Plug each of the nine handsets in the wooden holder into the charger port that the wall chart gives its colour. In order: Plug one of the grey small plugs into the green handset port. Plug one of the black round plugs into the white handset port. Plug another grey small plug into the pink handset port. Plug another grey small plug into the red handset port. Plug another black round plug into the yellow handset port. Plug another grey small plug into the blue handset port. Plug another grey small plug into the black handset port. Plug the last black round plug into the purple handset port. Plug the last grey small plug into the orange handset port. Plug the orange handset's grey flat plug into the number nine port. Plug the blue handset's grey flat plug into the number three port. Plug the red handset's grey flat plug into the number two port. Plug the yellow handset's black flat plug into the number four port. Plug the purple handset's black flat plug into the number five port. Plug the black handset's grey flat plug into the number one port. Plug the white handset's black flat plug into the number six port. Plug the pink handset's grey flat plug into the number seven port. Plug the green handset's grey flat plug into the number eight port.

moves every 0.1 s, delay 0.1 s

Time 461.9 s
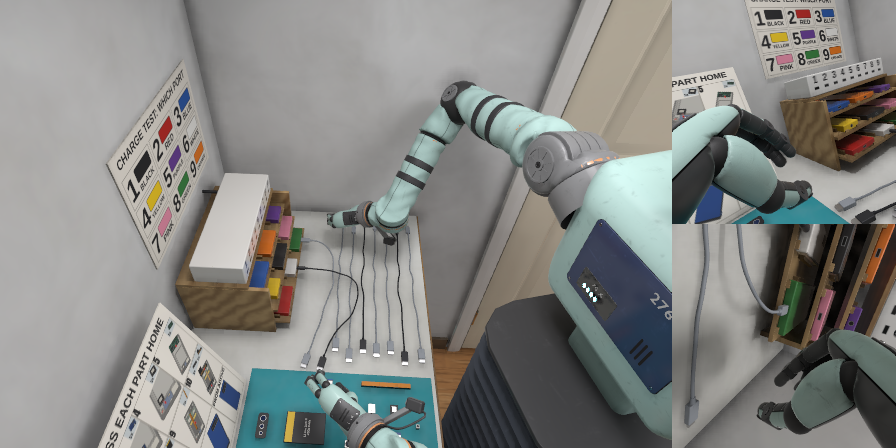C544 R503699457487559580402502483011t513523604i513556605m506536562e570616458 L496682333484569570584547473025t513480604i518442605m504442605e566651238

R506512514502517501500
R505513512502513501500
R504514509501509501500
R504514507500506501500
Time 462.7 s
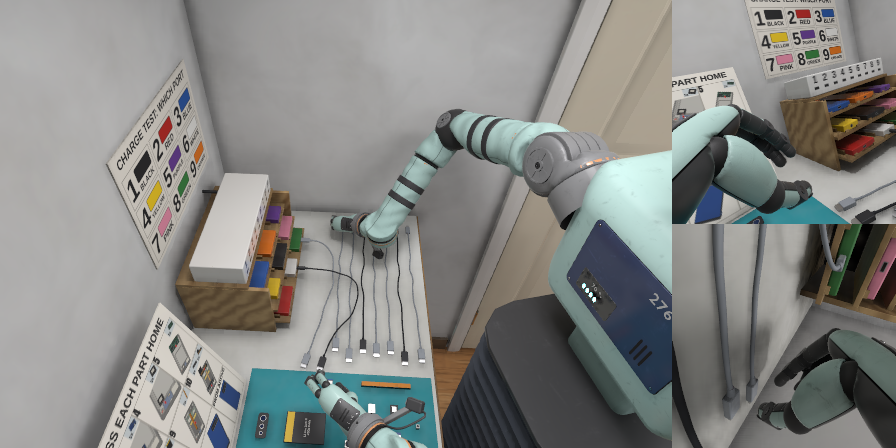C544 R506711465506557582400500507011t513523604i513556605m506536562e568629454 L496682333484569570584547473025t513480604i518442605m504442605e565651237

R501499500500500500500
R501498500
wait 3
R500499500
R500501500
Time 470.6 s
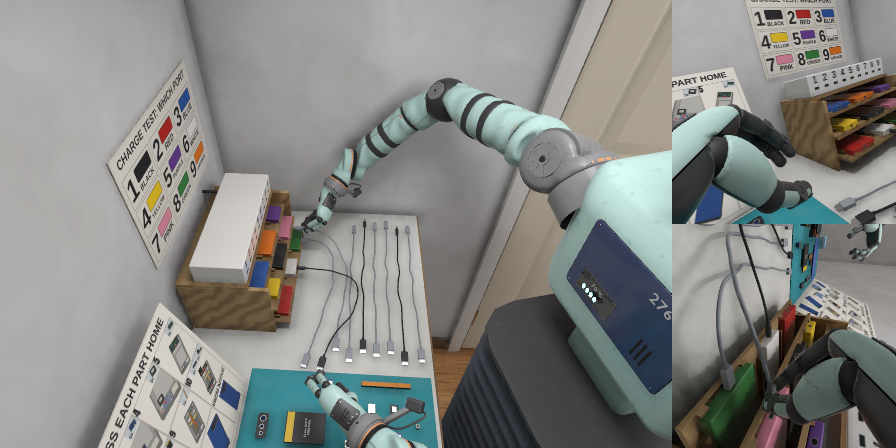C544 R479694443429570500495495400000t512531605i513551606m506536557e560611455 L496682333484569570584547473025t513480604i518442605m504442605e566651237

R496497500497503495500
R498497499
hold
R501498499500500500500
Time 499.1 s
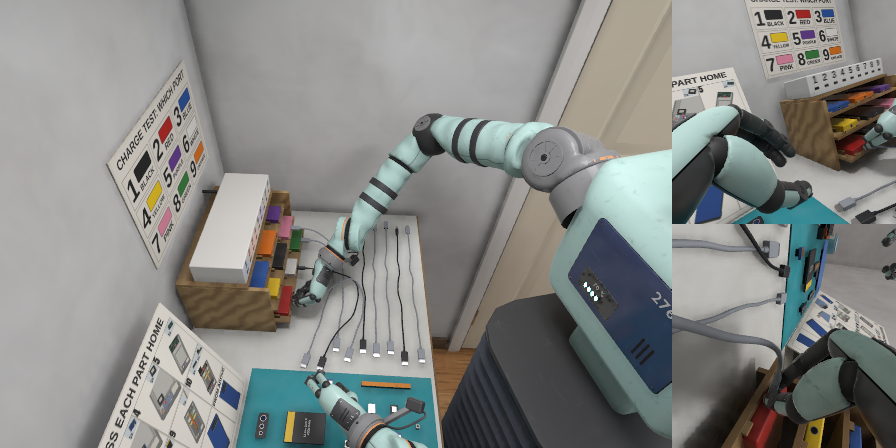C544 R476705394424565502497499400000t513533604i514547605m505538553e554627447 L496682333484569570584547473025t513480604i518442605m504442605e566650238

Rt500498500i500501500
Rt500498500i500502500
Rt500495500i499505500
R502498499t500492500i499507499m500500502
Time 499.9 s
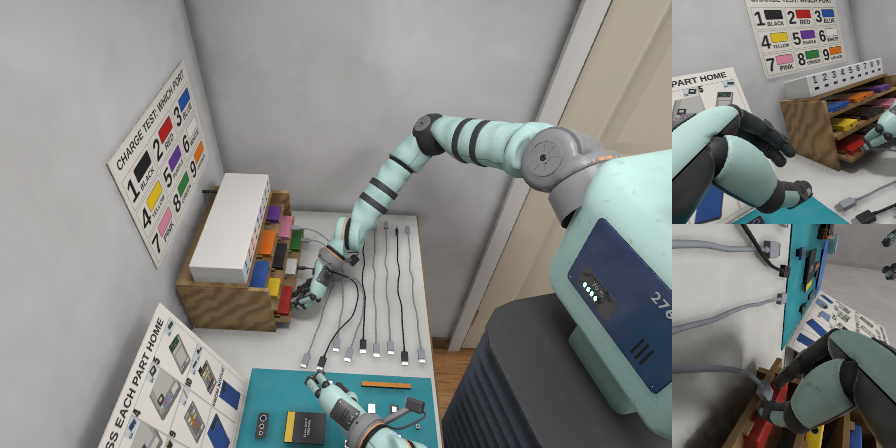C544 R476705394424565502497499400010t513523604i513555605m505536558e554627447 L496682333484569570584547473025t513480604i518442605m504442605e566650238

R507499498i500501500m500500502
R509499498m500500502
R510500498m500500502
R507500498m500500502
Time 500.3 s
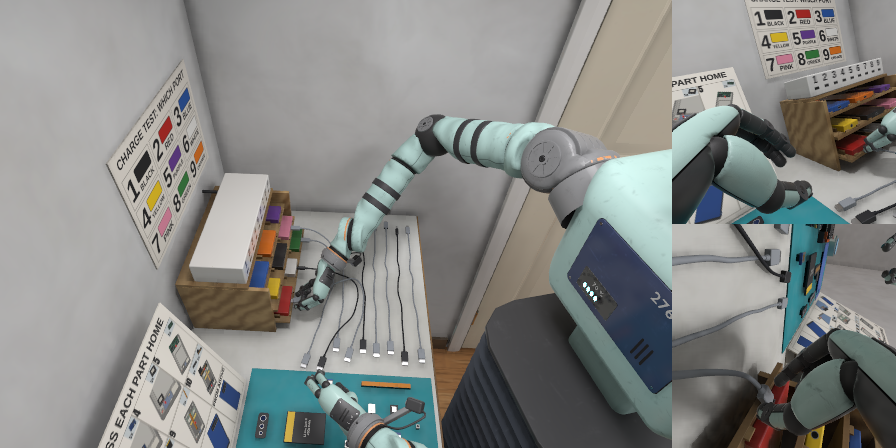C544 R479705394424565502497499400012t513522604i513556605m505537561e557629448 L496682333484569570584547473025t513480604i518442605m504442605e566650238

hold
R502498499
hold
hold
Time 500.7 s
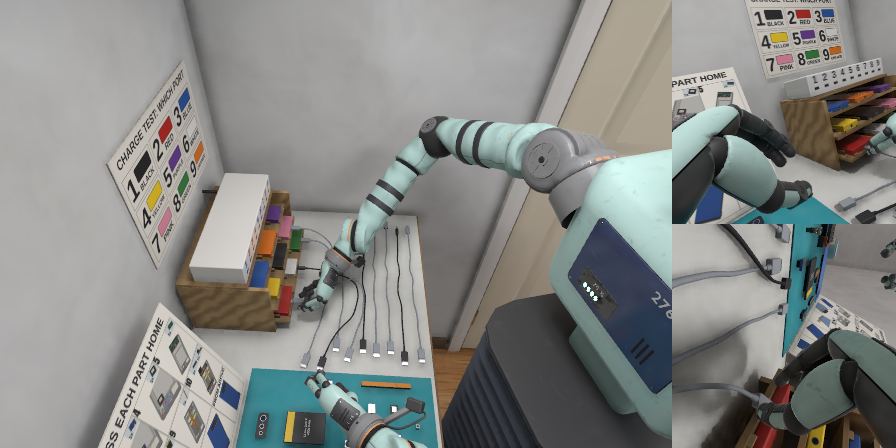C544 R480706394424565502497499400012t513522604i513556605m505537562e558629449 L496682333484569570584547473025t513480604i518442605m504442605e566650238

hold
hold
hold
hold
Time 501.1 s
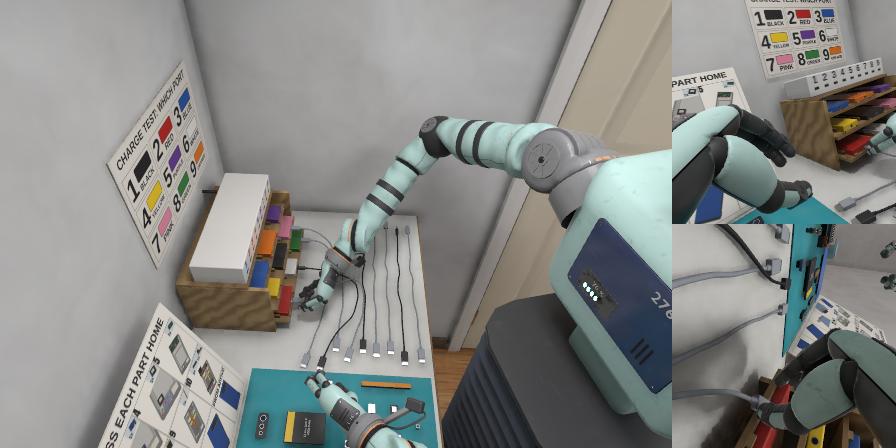C544 R480706394424565502497499400012t513522604i513556605m505537562e558629449 L496682333484569570584547473025t513480604i518442605m504442605e566650238

R501498500501498500500
R501499501503495501500
R501499503505491501500
R501498505506488501500
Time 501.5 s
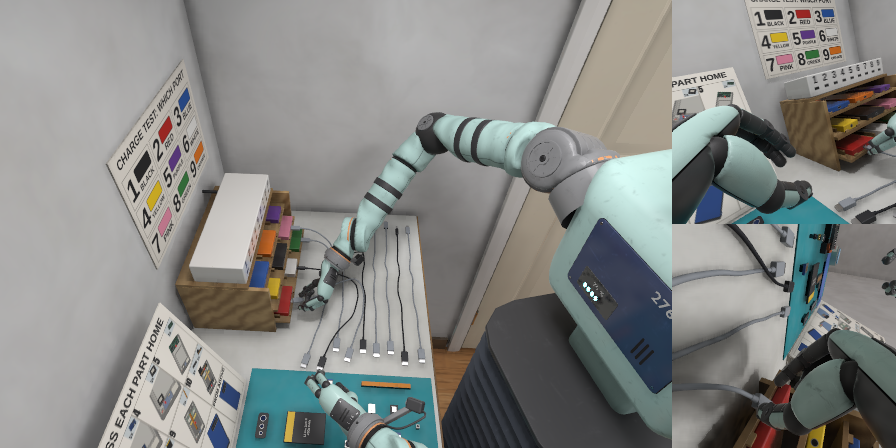C544 R480706394423564499504503400012t513522604i513556605m505537562e554624448 L496682333484569570584547473025t513480604i518442605m504442605e566650238

R500498505506486501500
R501498504507485501500i500501500
R501498503507485501500
R501499502507487501500
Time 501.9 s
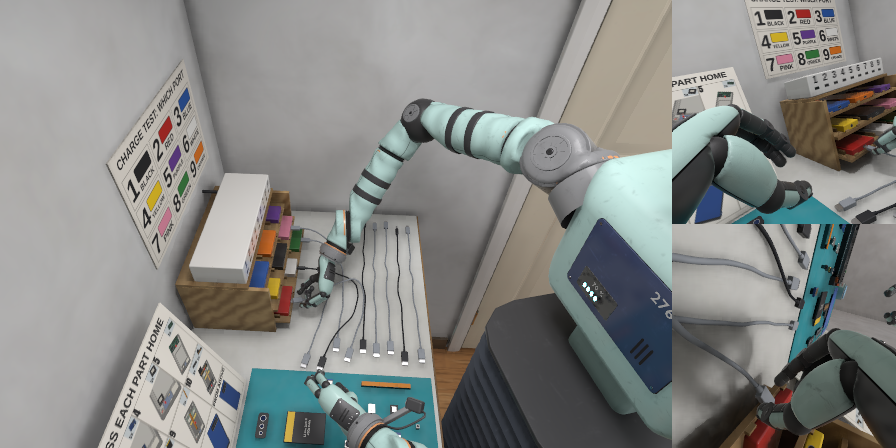C544 R480706396424563488526513404012t513522604i513557605m505537562e545615445 L496682333484569570584547473025t513480604i518442605m504442605e566650238

R500501501504492500500
R498504500
R498504499
R499503499
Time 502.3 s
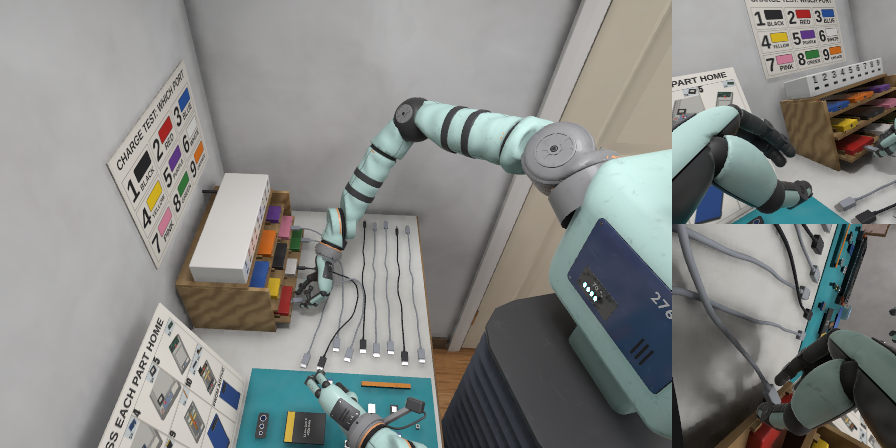C544 R479708396425564485532516407012t513522604i513557605m505537562e542615442 L496682333484569570584547473025t513480604i518442605m504442605e566650238

hold
hold
hold
Rt500502500i500497500
R501498499t500504500i500495500
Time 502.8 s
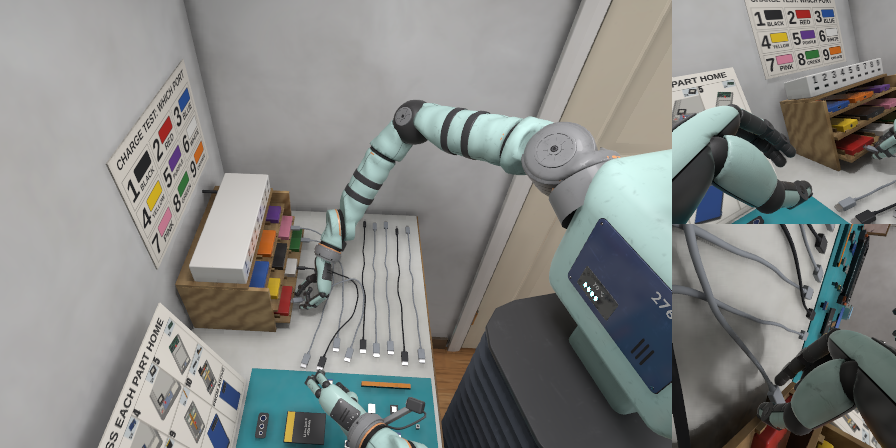C544 R479708397425564485532516407011t513523604i513557605m505537562e542616442 L496682333484569570584547473025t513480604i518442605m504442605e566650238

Ri500495500
Rt500504500i500495500
Rt500503500i500495500
Rt500503500i501494500
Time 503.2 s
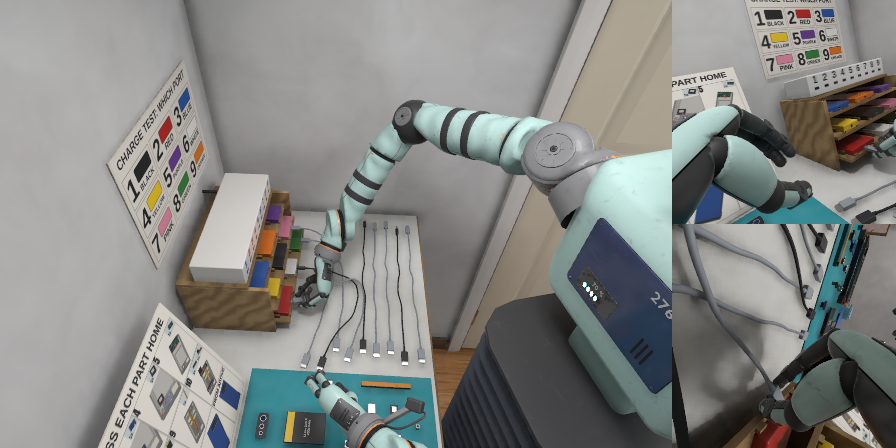C544 R479708396425564485532516407004t513527604i513551606m505537562e542616442 L496682333484569570584547473025t513480604i518442605m504442605e566650238

Rt500503500
Rt500502499i501496498
Rt501507498i501493497m500500498
Rt501511496i501490495m500500497
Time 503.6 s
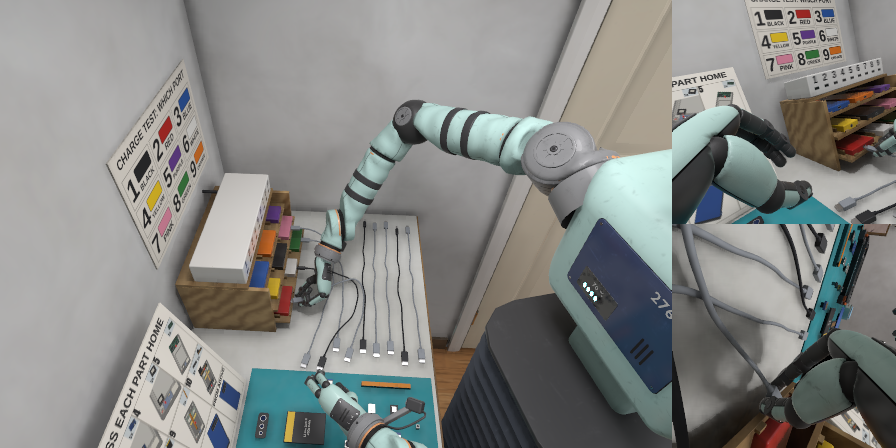C544 R479708396425564485532516407003t513527605i514549606m505537562e542616442 L496682333484569570584547473025t513480604i518442605m504442605e566650238

Ri501491497
Ri501491497m500500497
Rm500500497
Ri502490496
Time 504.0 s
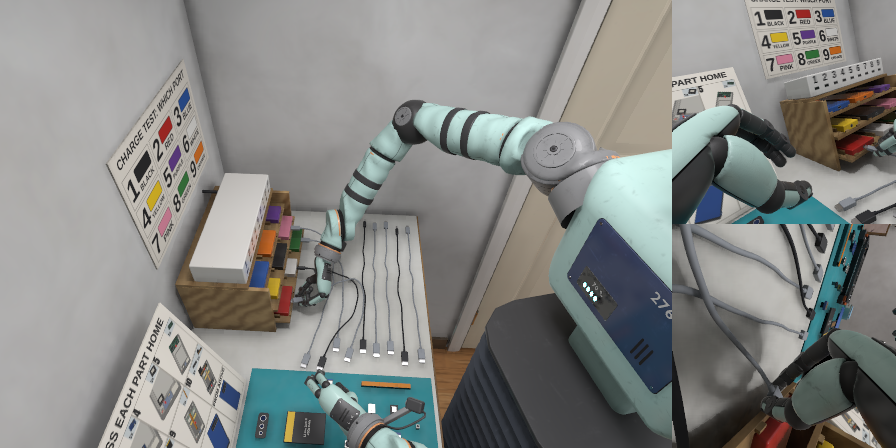C544 R479708396425564485532516407001t513529604i513549605m505537559e542616442 L496682333484569570584547473025t513480604i518442605m504442605e566650238

Rm500500497
hold
R502497498499504496500
R502496497497508492500i501490497m500500498
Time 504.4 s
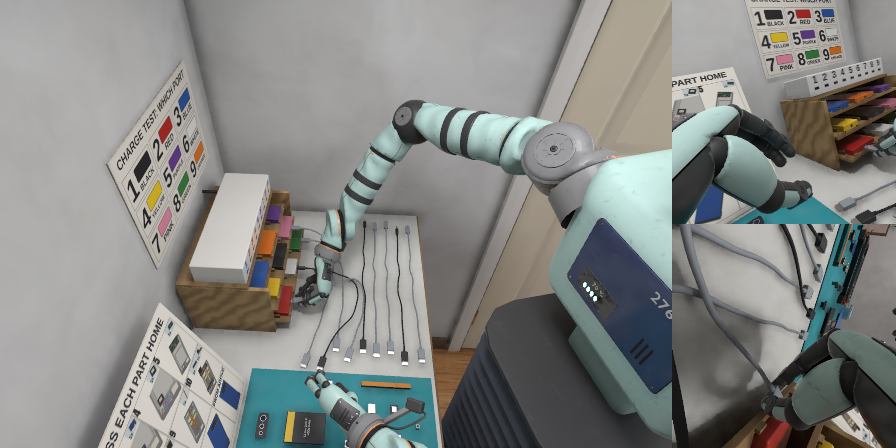C544 R479708396425565485532515406001t513529604i514548605m505537556e542615442 L496682333484569570584547473025t513480604i518442605m504442605e566650238

R502495497496509491500
R502496497496510491500
R501496496496510491500m500501498
R500496496496509490500
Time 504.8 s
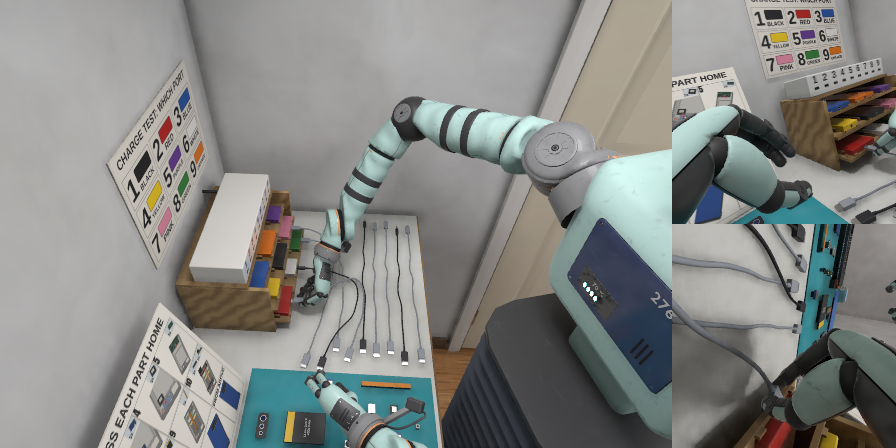C544 R480708396433574492519506402001t513529604i513549605m505537554e541613442 L496682333484569570584547473025t513480604i518442605m504442605e566650238

R500495496496509490500
R501495497496510491500
R501495497496510491500
R500496497495510490500
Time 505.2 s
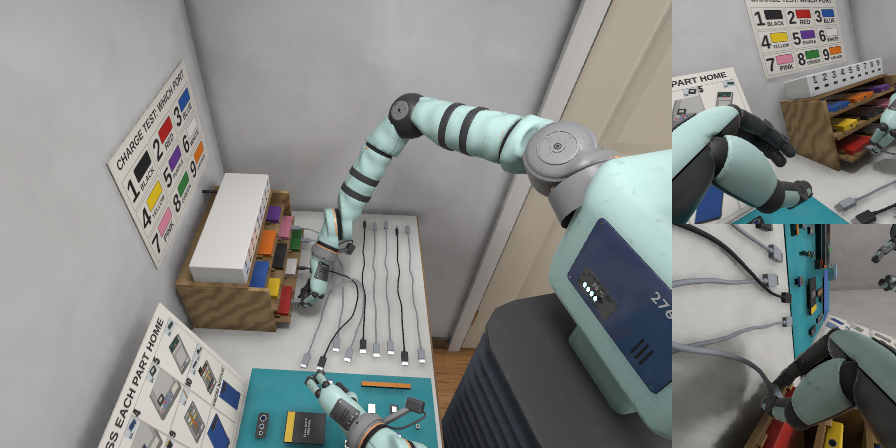C544 R480707395443582496505498400002t513529604i513548605m505538553e539610440 L496682333484569570584547473025t513480604i518442605m504442605e566650238

R500496497496509490500
R500495497497508491500
R500496498498506495500
hold
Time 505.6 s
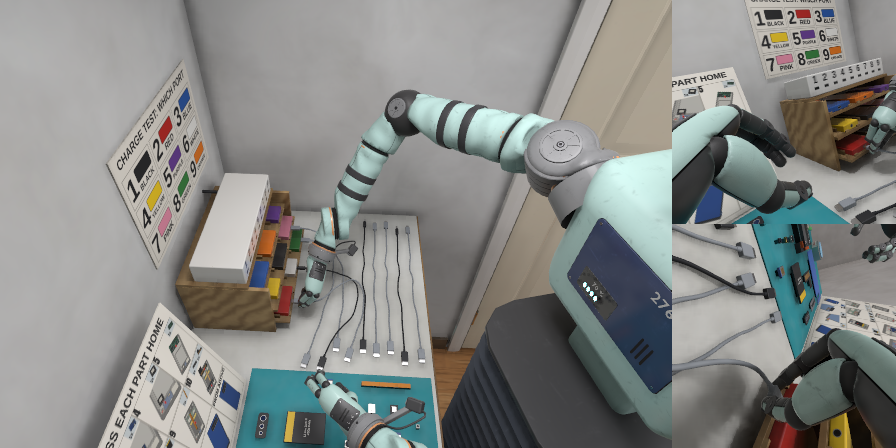C544 R480706394455589497491492401002t513529604i513548605m505538553e536608439 L496682333484569570584547473025t513480604i518442605m504442605e566650238

R501498500500500500500
hold
hold
hold
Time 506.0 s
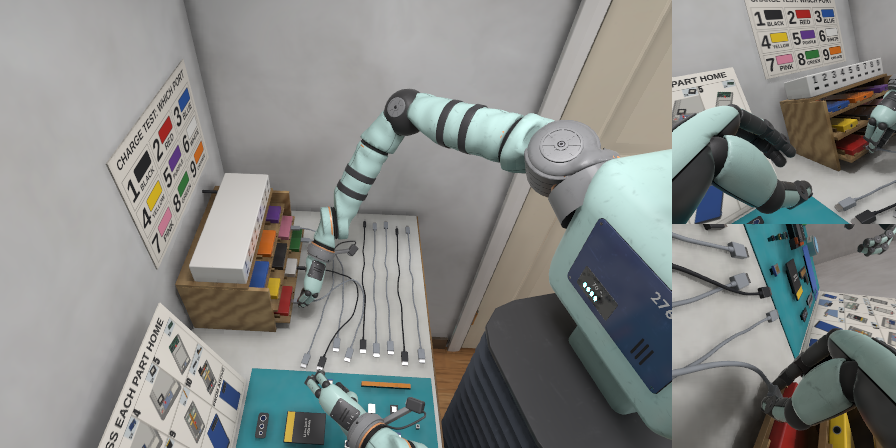C544 R480706394455589497490492401002t513529604i513548605m505538553e536608439 L496682333484569570584547473025t513480604i518442605m504442605e566650238

R501498498504501500500
R501498498507502500500
R500498499
R499498499
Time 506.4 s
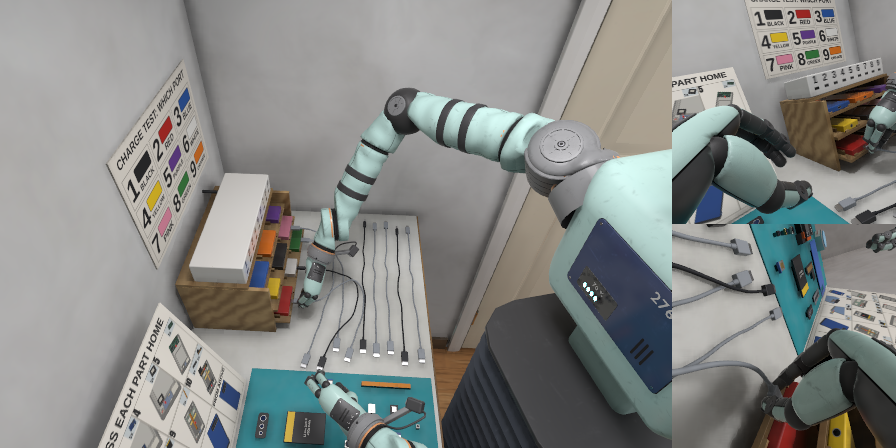C544 R480706394456590503488498401002t513529604i513548605m505538553e536607439 L496682333484569570584547473025t513480604i518442605m504442605e566650238

hold
hold
hold
R499498500t502515495i503484494m500500501
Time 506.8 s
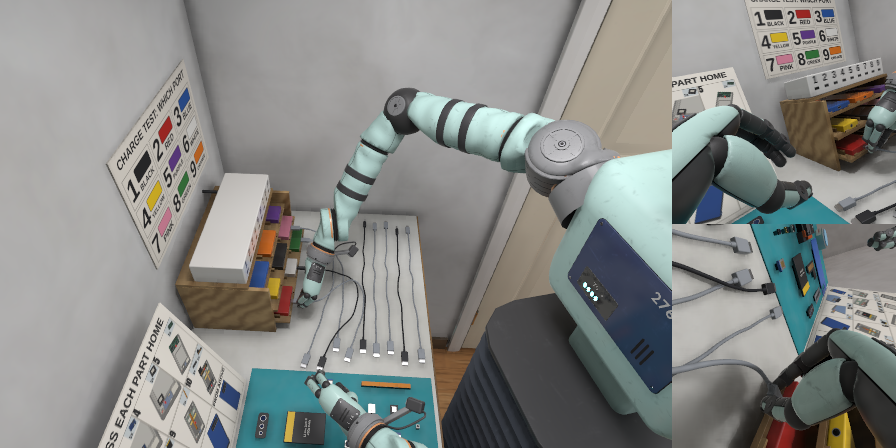C544 R479706393456590503488498401002t513529604i513548605m505538553e536607438 L496682333484569570584547473025t513480604i518442605m504442605e566650238

R497498500t503521492i504479490
R496498499t503521491
R497498499t502522491i503479490
R497499500501500500500m500500499
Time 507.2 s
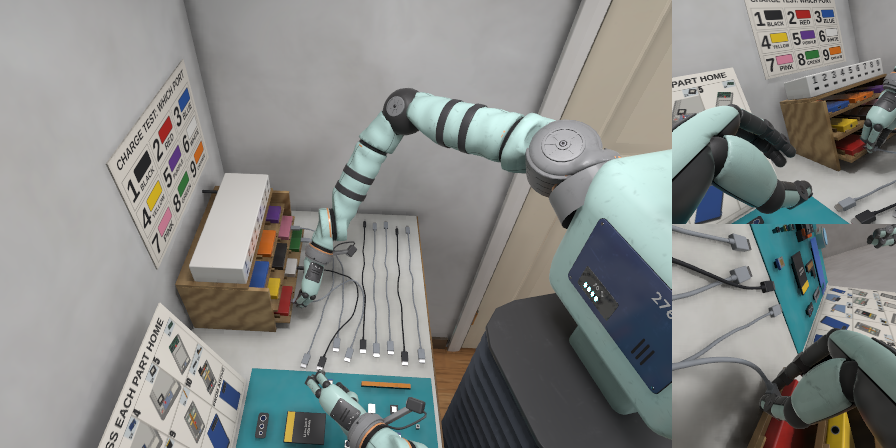C544 R478705393456590503488498401001t515529604i514548605m505538553e535607438 L496682333484569570584547473025t513480604i518442605m504442605e566650238

R496499500t501521491
R496499500
R496498500
R496498500
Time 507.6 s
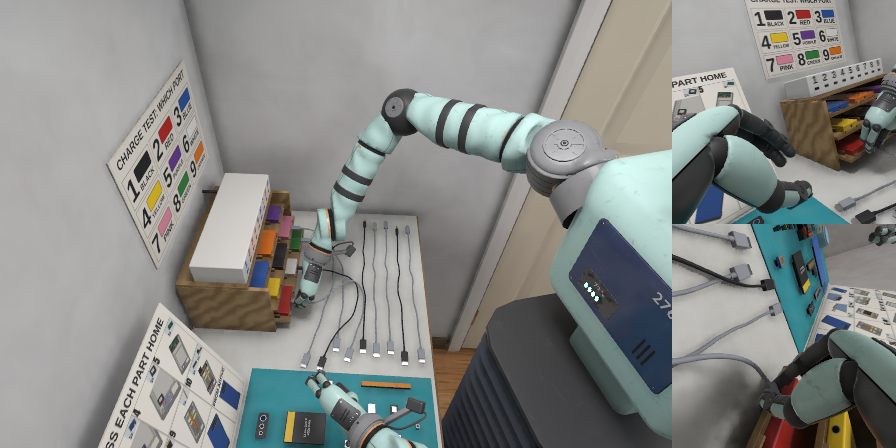C544 R478706393456590504488499401001t516530604i514548605m505538553e534607437 L496682333484569570584547473025t513480604i518442605m504442605e566650238

R496498500
R495498501
Rt497520491
hold
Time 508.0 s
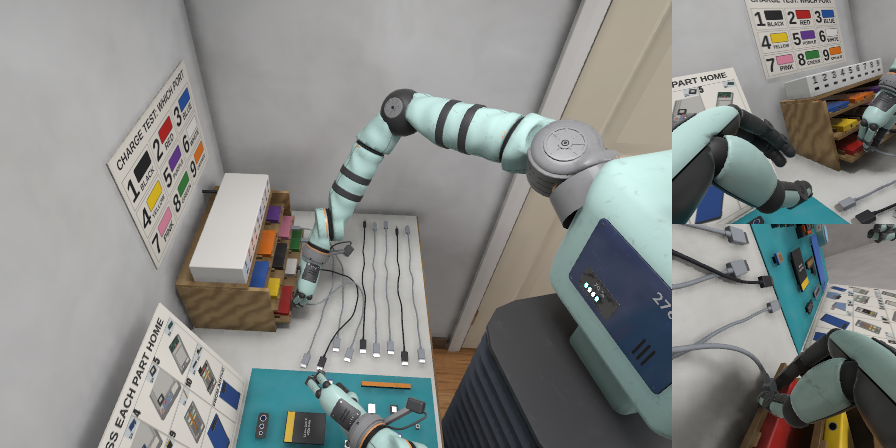C544 R476706394456590504488499401000t517532603i514546605m505538553e533607436 L496682333484569570584547473025t513480604i518442605m504442605e566650238

R500499500
hold
R500498499
hold
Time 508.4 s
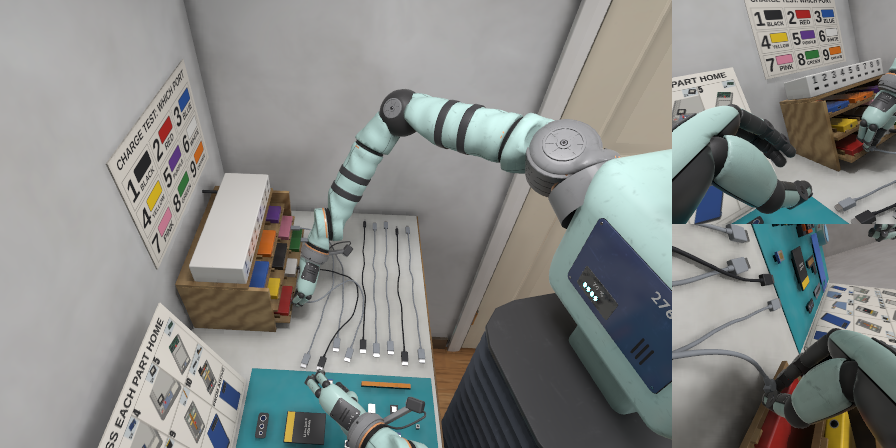C544 R476706394456590504488499401000t515533603i514545604m505538553e534607436 L496682333484569570584547473025t513480604i518442605m504442605e566650238

Rt499513495i502485493
R502498499t499510497i502488495
R503498499t499508498i501491496
R504499499t499507498i499493497
R504498499t500507498i499494498
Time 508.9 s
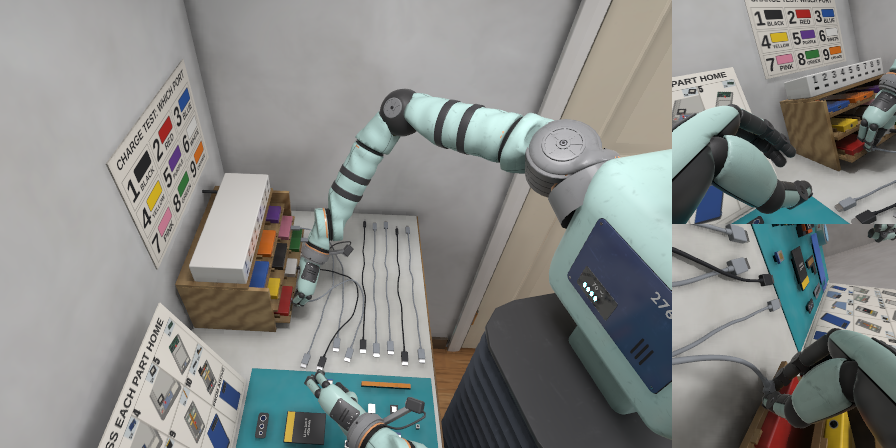C544 R477706394456590504488499401000t513531604i515544604m505538553e534607437 L496682333484569570584547473025t513480604i518442605m504442605e566650238

R504498499t500506498i499495498
R504498499i500495498
Ri501495498
R503498499t502505498
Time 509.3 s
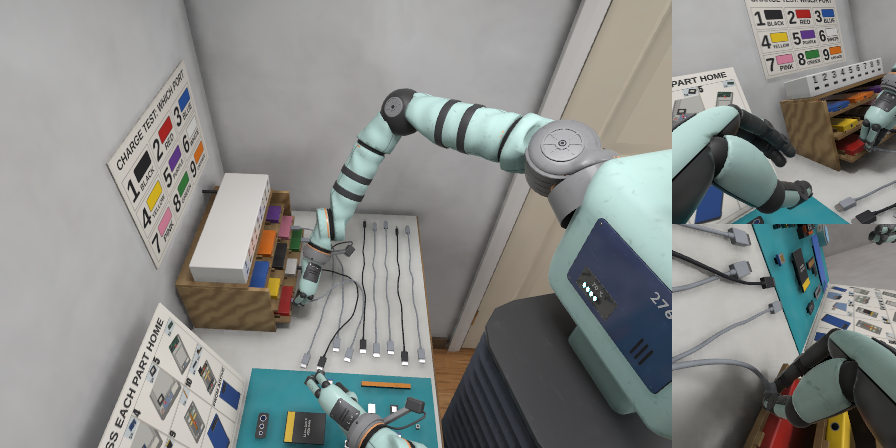C544 R477706394456590504488499401000t512531604i514545605m505538553e535607437 L496682333484569570584547473025t513480604i518442605m504442605e566650238

Rt502505499i501496499
Ri501495499m500500501
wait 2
Rt501503499i500497499
Rt500500499i500500499m500500499
Rt500499500i500501500
Rt500498500i500502500
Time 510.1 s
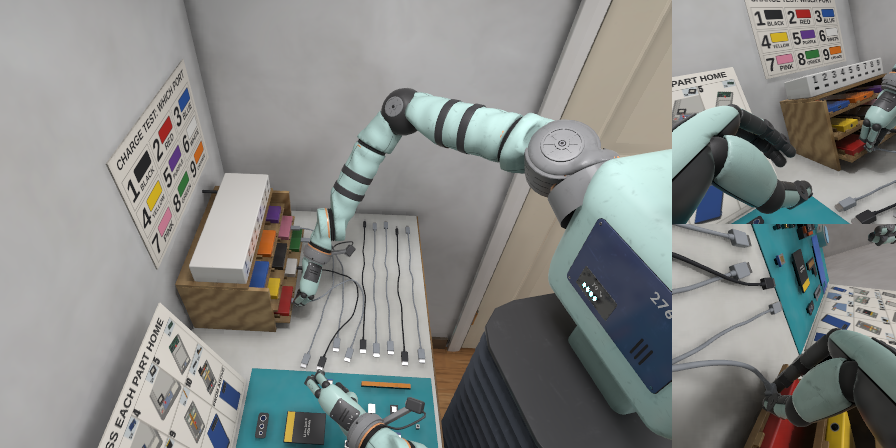C544 R478706394456590504488499401000t512530604i514546605m505538553e535607437 L496682333484569570584547473025t513480604i518442605m504442605e566650238

Rt500498500i500503500
Rt501497500i500503500
Rt500495500i499506500m500499504
Rt501496500i499506500m500500504
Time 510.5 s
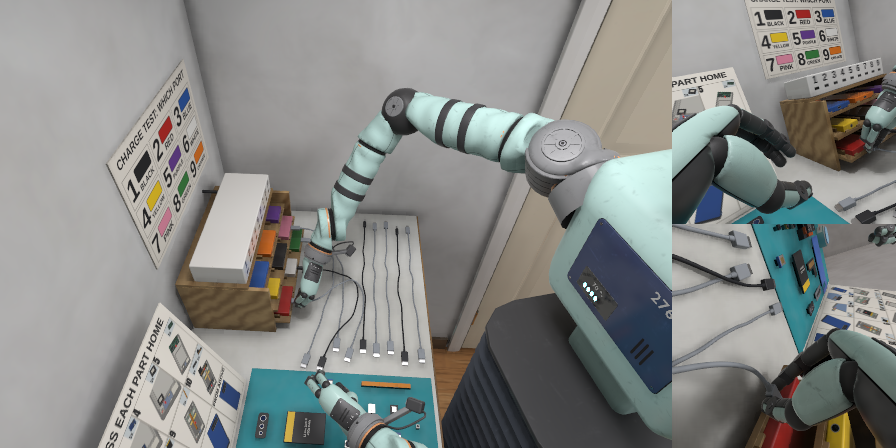C544 R478706394456590504488499401004t512527604i514550605m506538553e535607437 L496682333484569570584547473025t513480604i518442605m504442605e566650238

Rm500498507
Rm500500504
Rm500501503
Rm500500502
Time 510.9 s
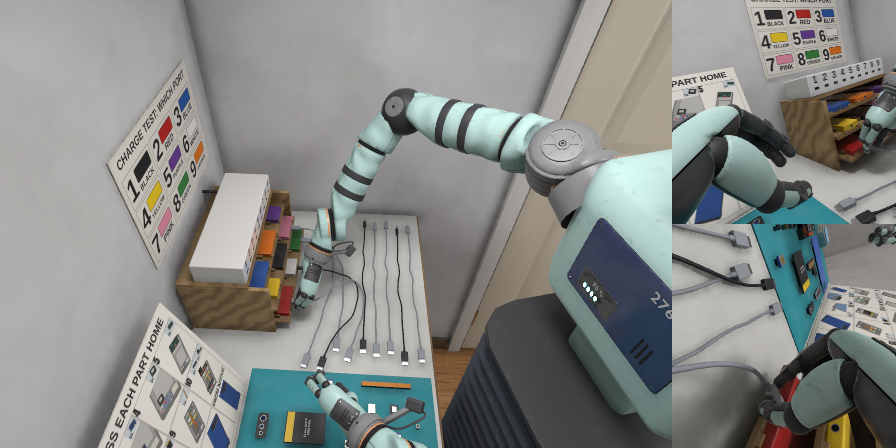C544 R478706394456590504488499401009t513525604i513554605m506537559e535607437 L496682333484569570584547473025t513480604i518442605m504442605e566650238

Rt500500501m500500502
hold
Rm500500502
R502497499
R504495499
R507492499
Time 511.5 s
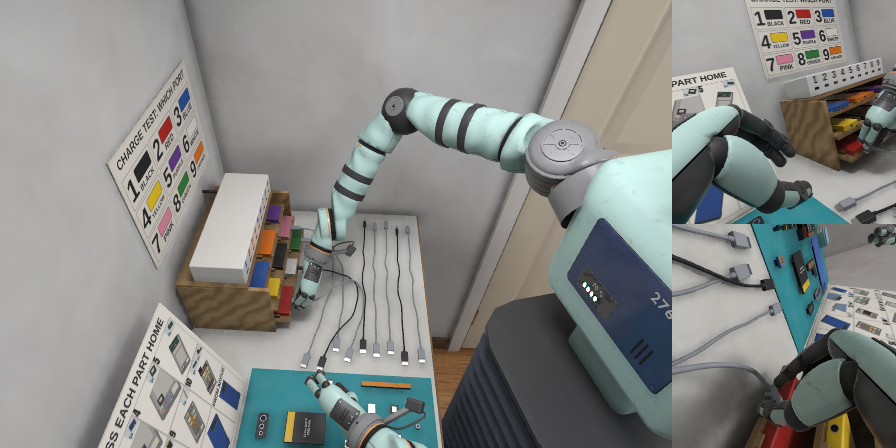C544 R478705394456590504488499401008t513525605i513554605m506537562e535606438 L496682333484569570584547473025t513480604i518442605m504442605e566650238

R510488499
R513486498500501500500
R515486499500502501500
R517488499501505501500
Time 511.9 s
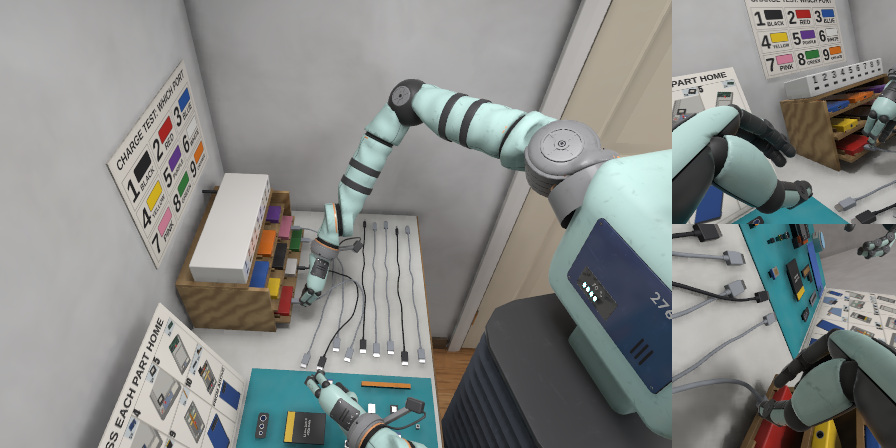C544 R483700393455589505487499401008t513525605i513554605m506537562e541604443 L496682333484569570584547473025t513480604i518442605m504442605e566650238

R517491500503510502500
R516492506504514503500
R515491515505516504500
R513491519505517505500
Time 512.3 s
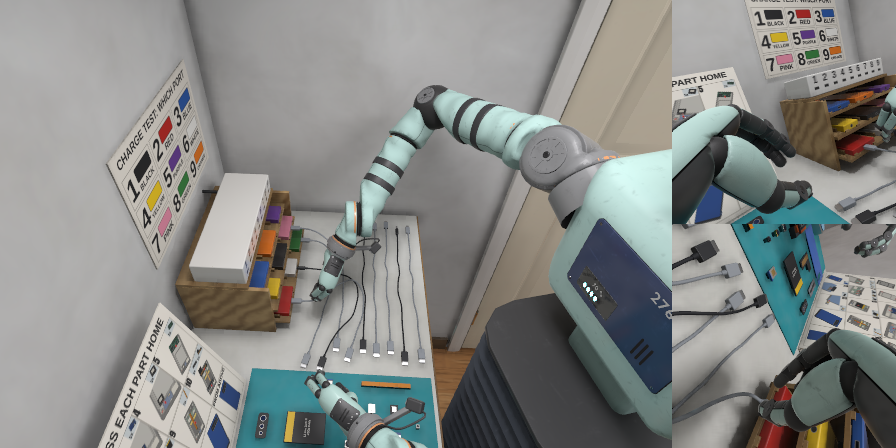C544 R490697397455587519468504405008t513525605i513554605m506537562e558615453 L496682333484569570584547473025t513480604i518442605m504442605e566650238

R513493522505517506500
R512494525505517506500
R511495527505517505500
R511496529505517505500
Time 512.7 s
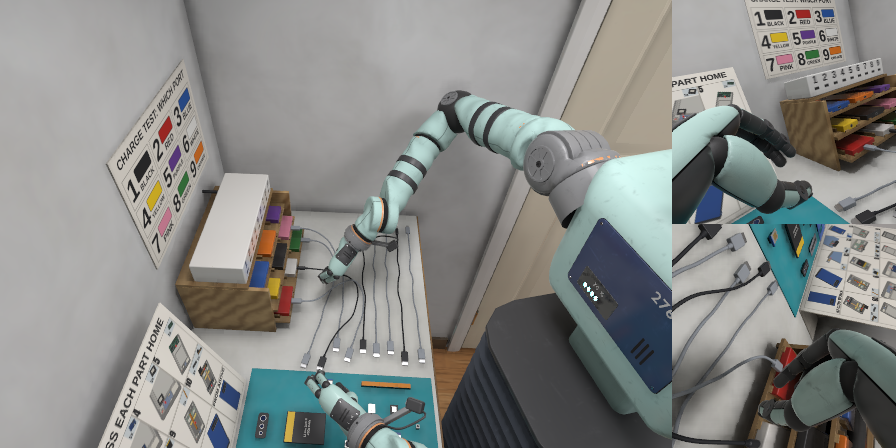C544 R496694408456582537445508417008t513525605i513554605m506537562e570619457 L496682333484569570584547473025t513480604i518442605m504442605e566650238

R512496531505518505500
R512496531505517504500
R512498531505517504500
R513499530506517504500
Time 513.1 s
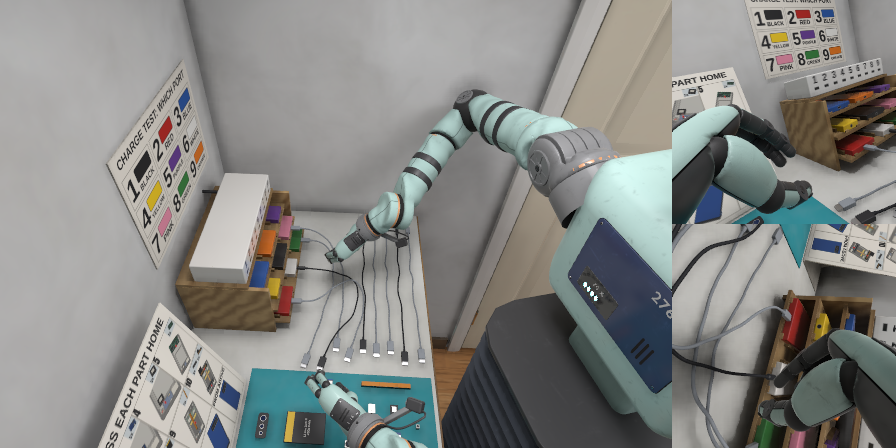C544 R501693423463577553425509434008t513525605i513554605m506537562e579619460 L496682333484569570584547473025t513480604i518442605m504442605e566650238

R513499529506517504500
R514500529505517505500
R516501529505517505500
R518504530505518504500e515509499
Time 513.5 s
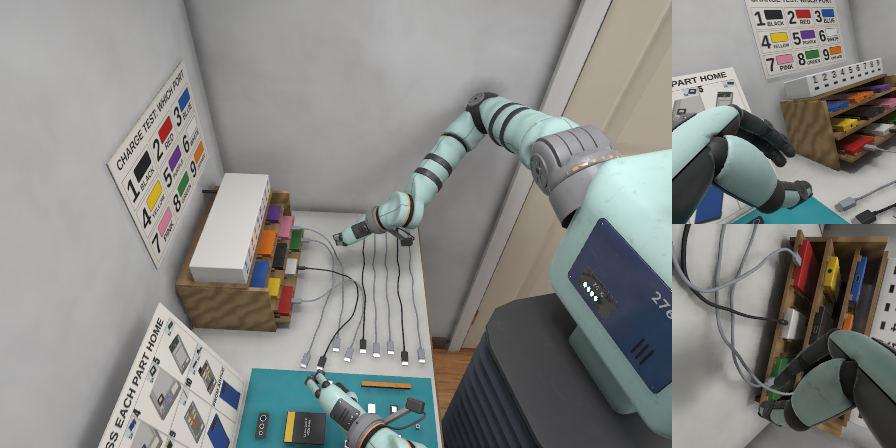C544 R507693437474570566411508456008t513525605i513554605m506537562e587622460 L496682333484569570584547473025t513480604i518442605m504442605e566650238

R519507533506518504500
R519509533506517504500
R519511532505517504500
R516513529505517504500
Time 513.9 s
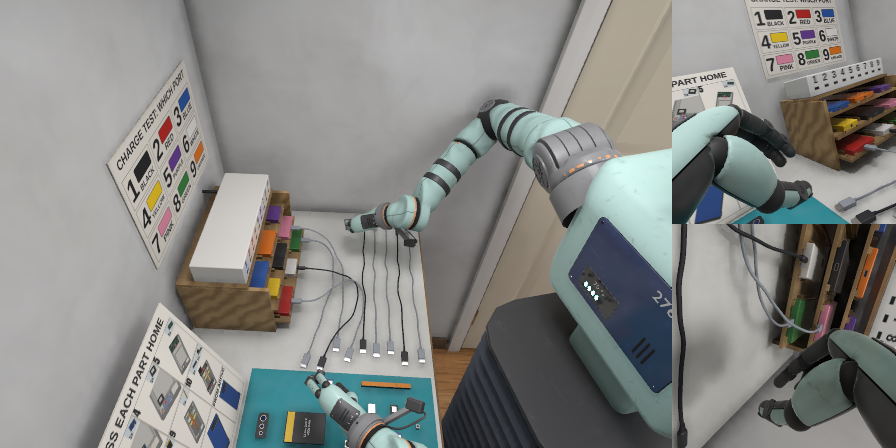C544 R516697452489563576402505481008t513525605i513554605m506537562e594627459 L496682333484569570584547473025t513480604i518442605m504442605e566650238

R513515525505516504500
R510516519505514503500
R507517513503510502500
R504517508502506501500e498515493
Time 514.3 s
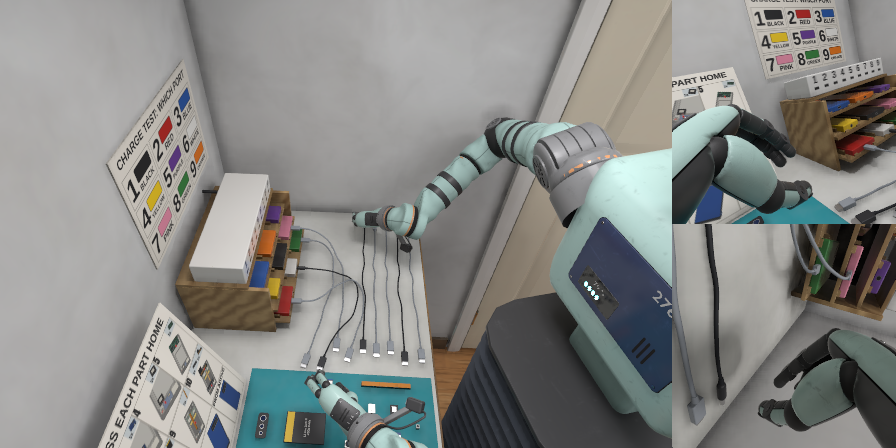C544 R521704461502558581400501502008t513525605i513554605m506537562e598636454 L496682333484569570584547473025t513480604i518442605m504442605e566650238

R503517505501504501500e496512494
R502514503
R502509501500501500500
R502504500
